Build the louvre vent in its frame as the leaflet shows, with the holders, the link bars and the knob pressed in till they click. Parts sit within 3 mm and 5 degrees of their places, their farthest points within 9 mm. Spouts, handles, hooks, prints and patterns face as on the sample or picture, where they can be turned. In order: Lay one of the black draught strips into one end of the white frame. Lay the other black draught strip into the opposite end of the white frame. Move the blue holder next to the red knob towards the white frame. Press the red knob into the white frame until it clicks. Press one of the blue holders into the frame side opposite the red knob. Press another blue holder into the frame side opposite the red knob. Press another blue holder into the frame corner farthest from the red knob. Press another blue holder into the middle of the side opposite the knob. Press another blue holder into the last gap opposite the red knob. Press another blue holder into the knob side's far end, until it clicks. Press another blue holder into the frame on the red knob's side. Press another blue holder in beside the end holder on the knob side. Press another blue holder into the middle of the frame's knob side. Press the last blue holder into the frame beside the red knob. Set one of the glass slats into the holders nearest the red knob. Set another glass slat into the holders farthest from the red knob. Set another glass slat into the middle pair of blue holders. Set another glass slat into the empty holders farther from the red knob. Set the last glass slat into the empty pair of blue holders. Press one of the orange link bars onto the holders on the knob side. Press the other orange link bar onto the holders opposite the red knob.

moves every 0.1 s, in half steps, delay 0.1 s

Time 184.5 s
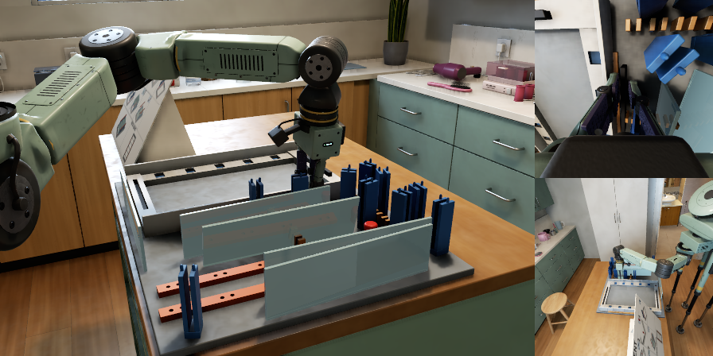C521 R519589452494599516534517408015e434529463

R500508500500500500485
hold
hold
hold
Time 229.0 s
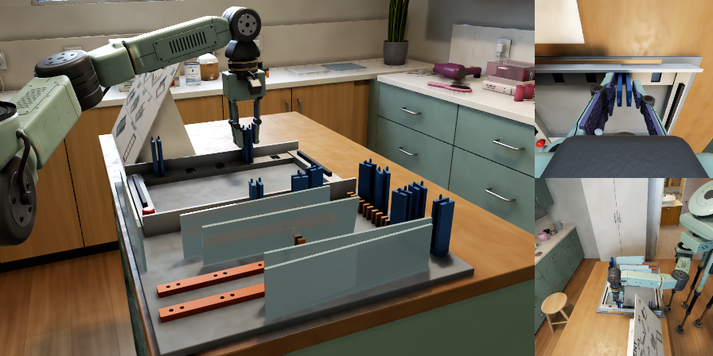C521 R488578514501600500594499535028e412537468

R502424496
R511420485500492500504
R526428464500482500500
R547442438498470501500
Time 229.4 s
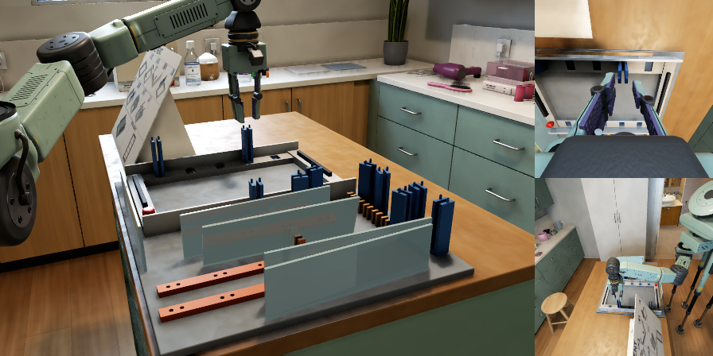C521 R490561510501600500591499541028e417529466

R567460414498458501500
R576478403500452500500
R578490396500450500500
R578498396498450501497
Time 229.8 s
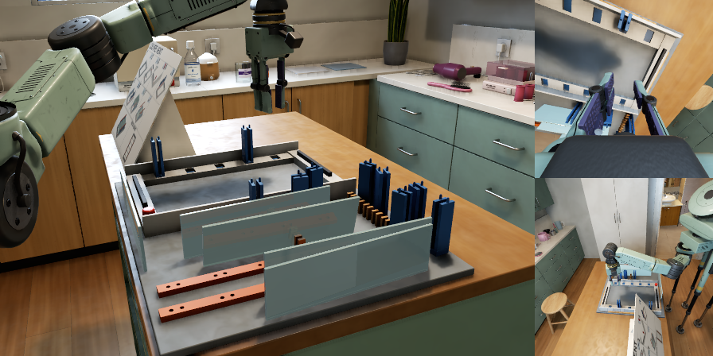C521 R506555490501600501572499570032e425523463

R580500395498450501500
R582502394499448498500
R578500399499448498500
R578500396500448500500
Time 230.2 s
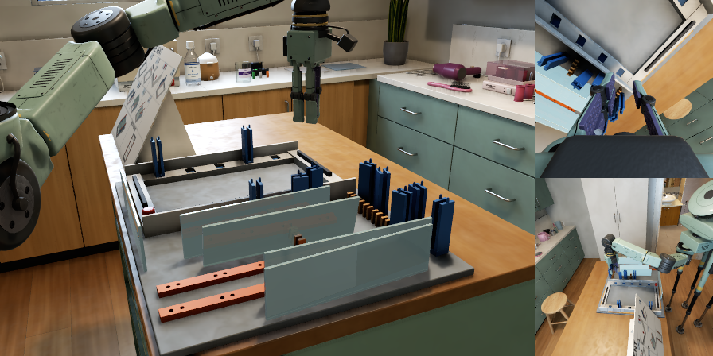C521 R522555470500600500545500589029e434521460

R580500395500450500500
R578500396499450498500
R580500395499448498500
R580502395499448498500
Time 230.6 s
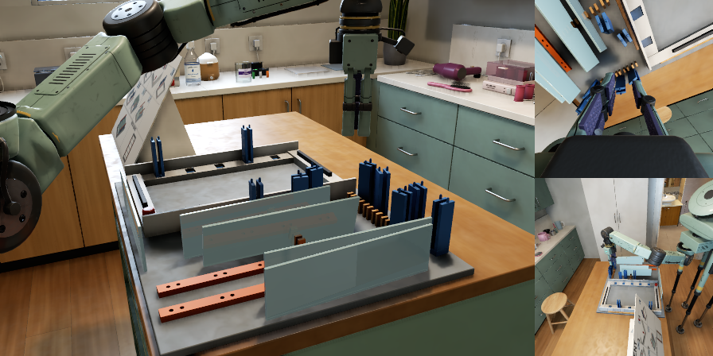C521 R539555447500600501508499600029e450518452

R580502395499448498500
R576506400500450500500
R570514409500456500500
R561528420499462498500
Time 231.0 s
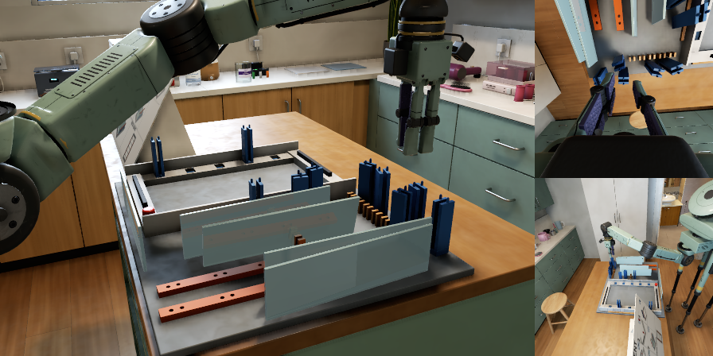C521 R558557421499600500466500594029e472517435

R543542446499472498500
R524544471499484498500
R509540491
R502526499
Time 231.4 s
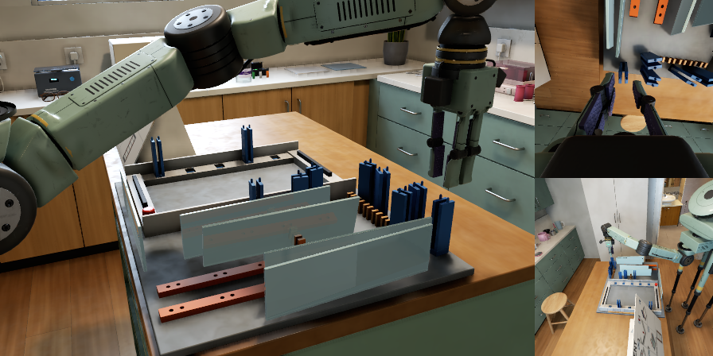C521 R564565413500600500453500589029e478520431

R498512501
hold
hold
hold
R500518497
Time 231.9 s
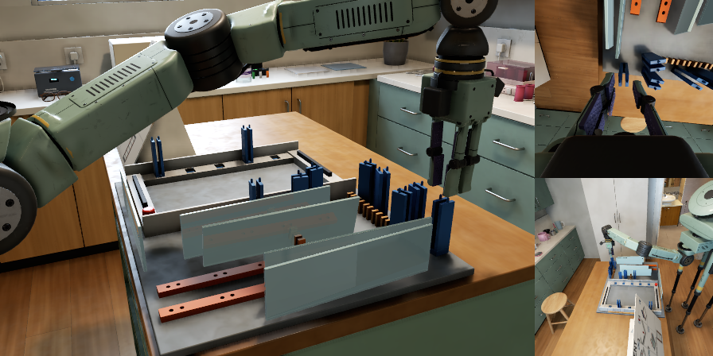C521 R564567413500600500454500589029e477522432

R500538497
R500556500501502502500
R498558501
R500548500
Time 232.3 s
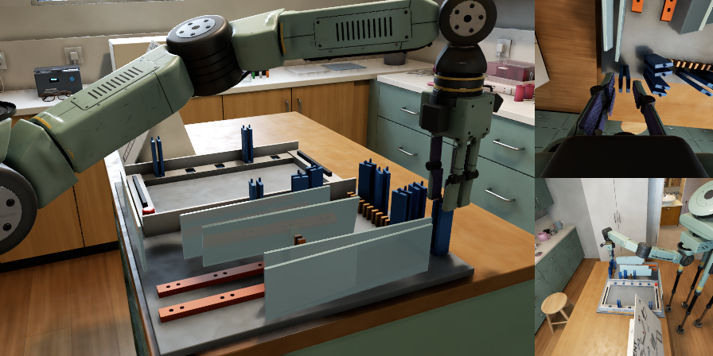C521 R564576413499600500454500589029e477526435

R500532500502500499471
R500514500
hold
R500500500
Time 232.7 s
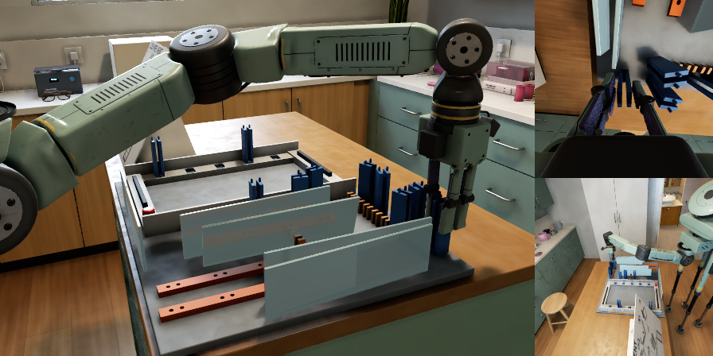C521 R564582413500600501454499589021e477527436

hold
hold
hold
hold
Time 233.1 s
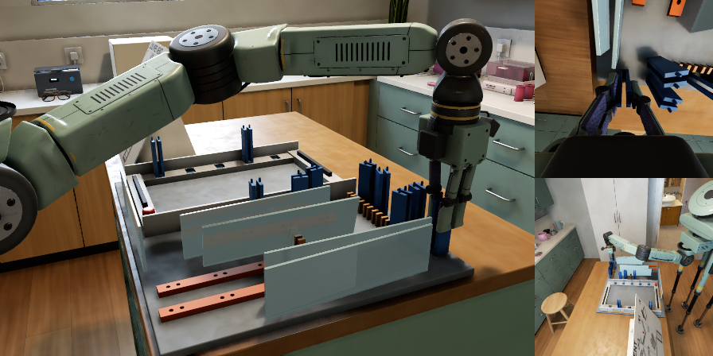C521 R564582413500600501454499589018e477527436

R500496500
R500478500
R498456501
R494424509500496500500
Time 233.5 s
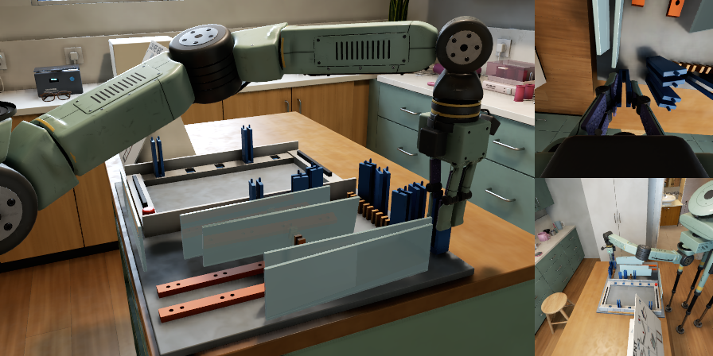C521 R564579413500600501455499589018e477525435

R489402520500492500500
R479394539500484500500
R467406560498476501500
R452428585498468501500
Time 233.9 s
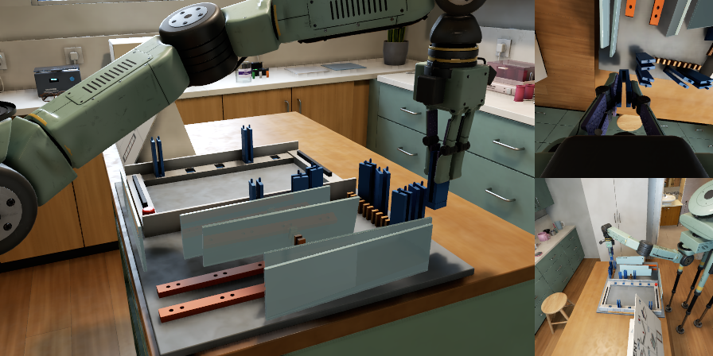C521 R561558419500600500447500585018e473516434

R442454602500460500500
R437478612500456500500
R434494615500454500500
R435500616501454502500
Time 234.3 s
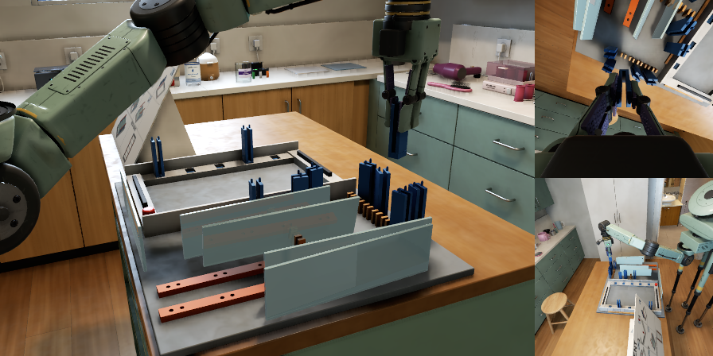C521 R548549442500600500424500565018e459512444

R437500612500456503500
R436500614500456500500
R434500615500456500500
R436500614500456500500
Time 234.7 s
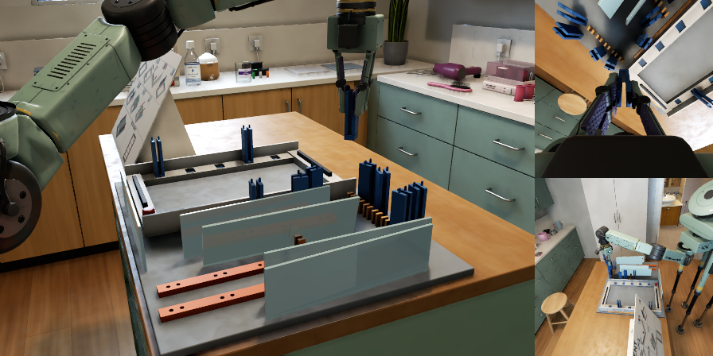C521 R534549467501600500406501535018e447512451

R436502614501456502500
R436502614501456502500
R436500614501454502500
R435508616501454502500
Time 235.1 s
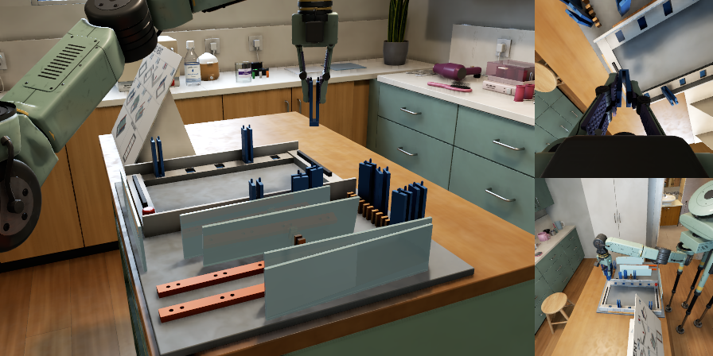C521 R520550492500600499400500502018e442514454

R437520612502456499500
R447540596502464499500
R456558580503470500500
R474570550501480502500
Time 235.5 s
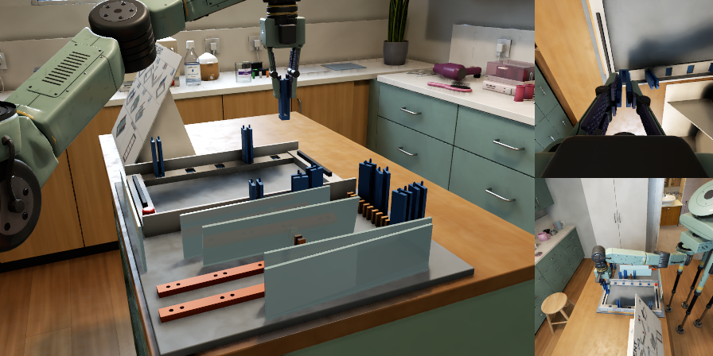C521 R508554513501600499403500474018e442519457

R487570526501490502500
R495556511
R498536501
R500518497
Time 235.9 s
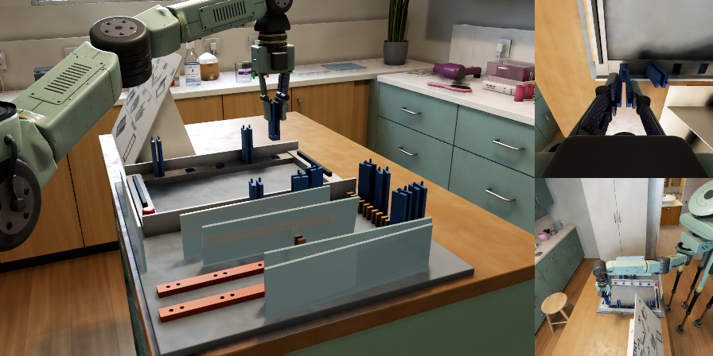C521 R503568520500600500407500464018e438525461

hold
hold
hold
hold
R502508499
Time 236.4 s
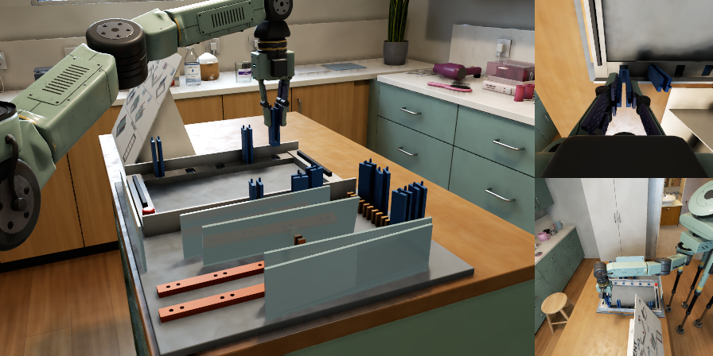C521 R504571520500600500406500465018e437526461

R502518499
R503526500
R501526502
R500522500
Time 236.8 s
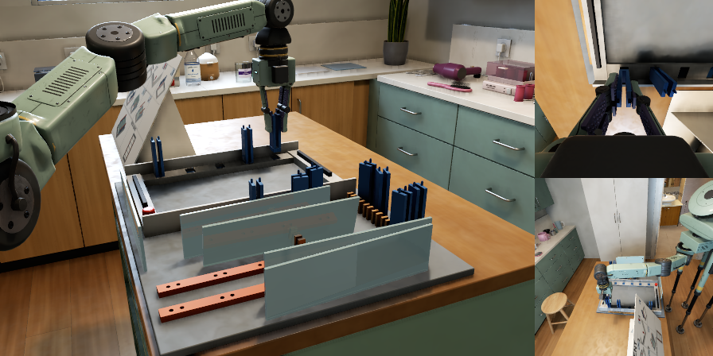C521 R504575520500600500406500465018e436527462

R500518500
R498516501
R498514501
R502514499
